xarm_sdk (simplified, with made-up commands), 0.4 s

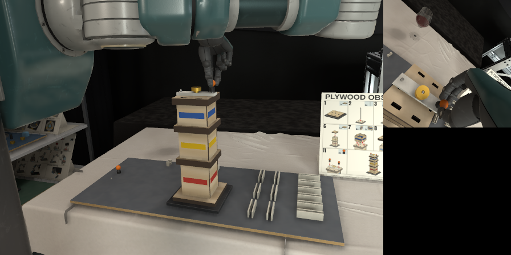R 478 -176 372, -5 -5 -100, 100 0 -5, 11, tips 16 32 124, 24 58 125, 6 58 125, -11 43 56, -22 42 51. Base. Camera -336 -407 498, 90 33 -29, 33 -94 -5
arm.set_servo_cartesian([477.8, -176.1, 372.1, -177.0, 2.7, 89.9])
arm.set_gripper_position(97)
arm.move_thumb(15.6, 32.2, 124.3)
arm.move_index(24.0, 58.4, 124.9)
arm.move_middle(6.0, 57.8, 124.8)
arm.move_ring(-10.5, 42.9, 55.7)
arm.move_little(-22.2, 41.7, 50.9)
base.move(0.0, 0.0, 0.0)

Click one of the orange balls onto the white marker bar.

arm.set_servo_cartesian([478.0, -175.5, 367.3, -177.1, 2.7, 89.9])
arm.set_gripper_position(0)
arm.move_thumb(15.6, 45.2, 120.4)
arm.move_index(23.0, 53.4, 123.9)
arm.move_middle(6.0, 50.8, 121.8)
arm.move_ring(-10.5, 42.9, 56.7)
arm.move_little(-21.9, 41.7, 50.8)
base.move(-0.1, -0.1, 0.0)
